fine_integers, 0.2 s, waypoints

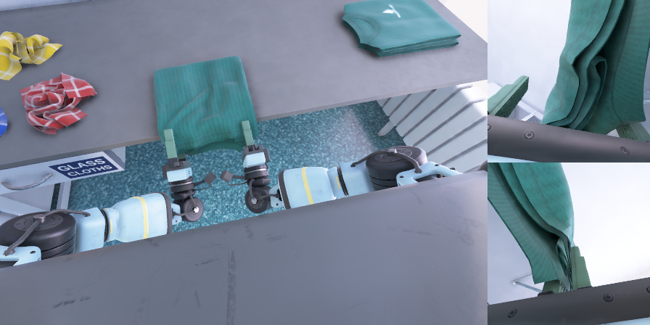R 551 -92 751, 96 1 29, -29 -1 96, 9. L 560 110 746, 88 -1 48, 48 0 -88, 108. Base. Head -12 63. Camera 189 -13 1253, 44 -9 -89, -20 -98 0
55070,-9187,75067,9851,9916,13522,869,56025,11047,74632,-8280,8455,-14120,10818,0,0,0,-2019,11004

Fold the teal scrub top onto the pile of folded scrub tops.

55083,-9210,75156,9731,9835,13587,607,53897,10905,75248,-8403,8578,-14066,10018,4,3,1,-2085,10985
